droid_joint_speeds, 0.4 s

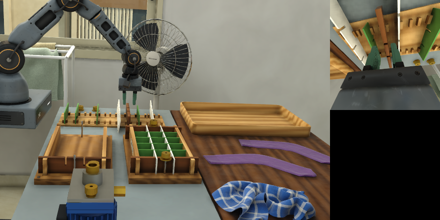R joints -17 38 99 0 43 104, 515 138 103, 0 0 -100, -100 -6 0, 30. Torso joints 502. Base. Camera 534 -1605 563, 8 96 -27, 100 -6 7

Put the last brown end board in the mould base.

[0.00, 0.23, 0.00, 0.00, -0.23, 0.00, 0.68, 0.000, 0.000, 0.000, 0.000]
